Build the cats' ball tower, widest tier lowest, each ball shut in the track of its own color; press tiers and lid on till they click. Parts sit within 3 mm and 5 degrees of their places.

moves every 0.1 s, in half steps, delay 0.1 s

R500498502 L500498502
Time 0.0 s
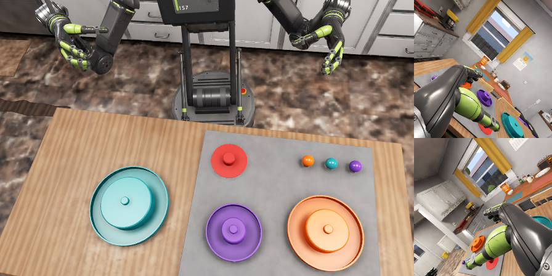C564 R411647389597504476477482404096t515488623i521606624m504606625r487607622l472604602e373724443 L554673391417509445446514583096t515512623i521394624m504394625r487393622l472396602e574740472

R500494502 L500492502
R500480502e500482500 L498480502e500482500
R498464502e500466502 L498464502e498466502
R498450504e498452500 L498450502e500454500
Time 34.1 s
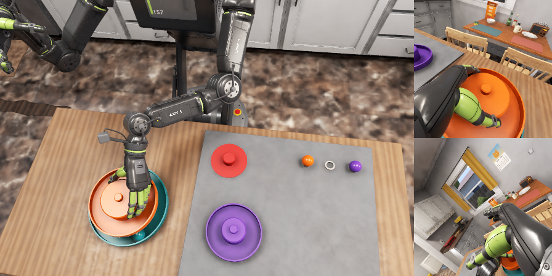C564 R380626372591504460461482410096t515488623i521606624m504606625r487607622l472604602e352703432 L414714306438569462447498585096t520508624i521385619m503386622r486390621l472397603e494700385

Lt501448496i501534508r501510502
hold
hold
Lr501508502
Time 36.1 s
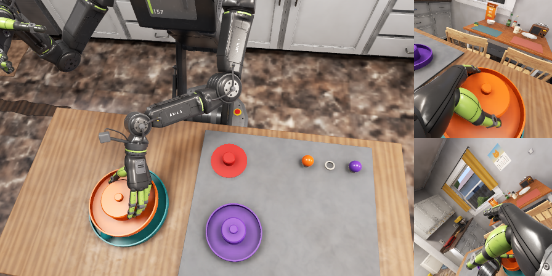C564 R380626372591504460461482410096t515488623i521606624m504606625r487607622l472604602e352703432 L414716306438568461446499584096t520508624i522384619m504386622r487390620l472397603e494701386

Lt500468501i500520506m500511502r500505501
Lt500495501i500503501m500502500r500501500l500499500
Lt500502500i500499499m500498499r500498499l500499499
L504502500t500504500i500497498m500497498r500497498l500497498
Lt499506499i500494495m500493495r500494496l500492494
Lt497516491i499485486m500485487r501485488l500486489
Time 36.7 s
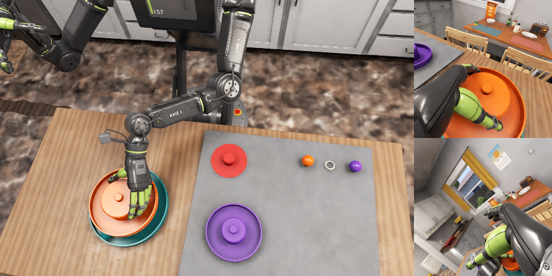C564 R380626372592504460461482410096t515488623i521606624m504606625r487607622l472604602e352703432 L414716306438568462447498585096t521515622i522381617m504383620r487387618l472394601e494701386

Lt494522484i499489490m500490491r501489492
Lt498517487i499497498m500498498l499492492
Lt497503496i500506505m500503503
Lt499496502i500506505
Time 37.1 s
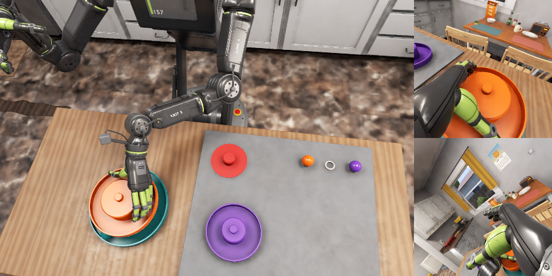C564 R380626372592504460461482410096t515488623i521606624m504606625r487607622l472604602e352703432 L414716306438569462447498584096t517536608i521371608m504373612r487375609l471381590e494701386

Ll500499500
Lt500498502
hold
hold
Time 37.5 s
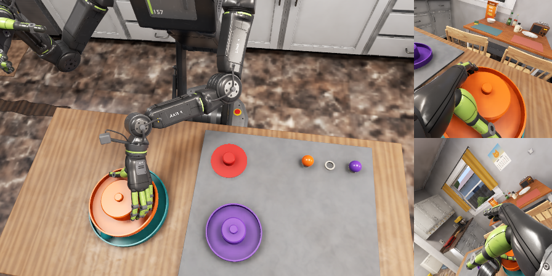C564 R380626372591504460461482410096t515488623i521606624m504606625r487607622l472604602e352703432 L414716306438569462447498585096t516531612i521376612m504375613r487375609l471380589e494701386

hold
L502476502
L506454502
L526444505500496500500
L553450509500490498500e531492488
